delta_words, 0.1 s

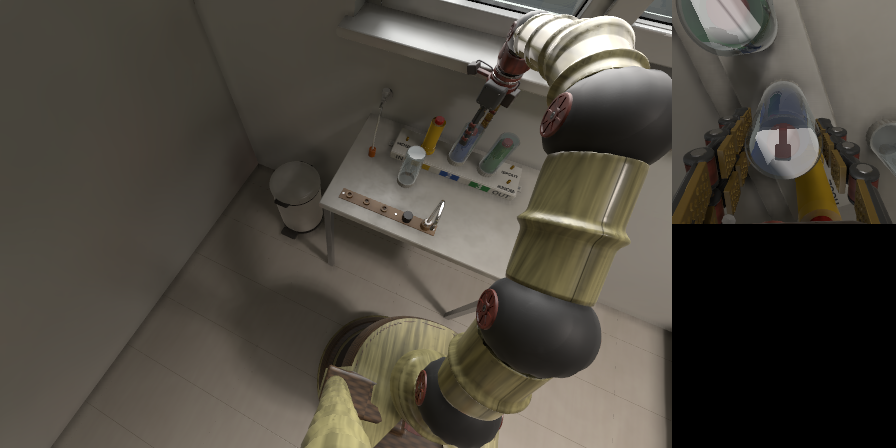R 400 629 595, 0 100 -1, -69 -1 -72, 56. Base. Camera 1504, 0 90 43, 100 0 0

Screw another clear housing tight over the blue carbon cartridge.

R right 1 down 1 near 1 cw 1 open 26 B500500500
